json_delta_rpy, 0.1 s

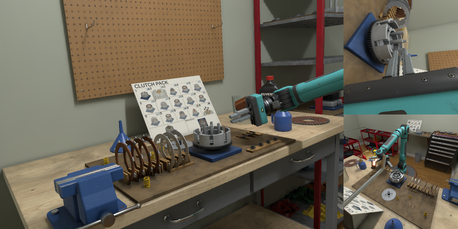R 642 126 131, 45 86 -22, 11 19 98, 8. Camera 3 968 361, 75 -64 -19, -66 -75 -8

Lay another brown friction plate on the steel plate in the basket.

{"arm": {"position": {"x": -0.2, "y": 7.5, "z": 7.2}, "rotation": {"roll": -2.1, "pitch": -0.6, "yaw": 1.8}, "grip": 0.08}}
